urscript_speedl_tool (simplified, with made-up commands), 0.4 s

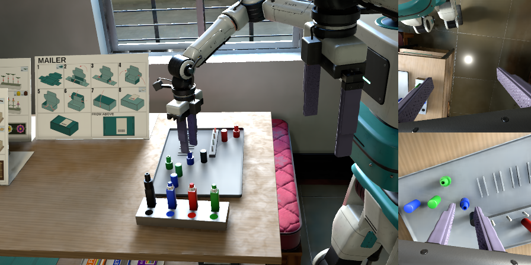R -81 738 1186, 0 100 0, 52 0 85, 37. L 188 391 661, 0 100 0, 16 0 -99, 128. Base. Camera 1591, -3 51 86, 100 7 0

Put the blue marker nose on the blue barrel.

right: speedl(in_tool([0.001, 0.000, 0.086, -0.02, 0.01, 0.02]), a=5)
right: rq_move(180)
left: speedl(in_tool([0.000, 0.000, 0.000, 0.00, 0.00, 0.00]), a=5)
left: rq_move(0)
set_base([0.000, 0.000, 0.000])
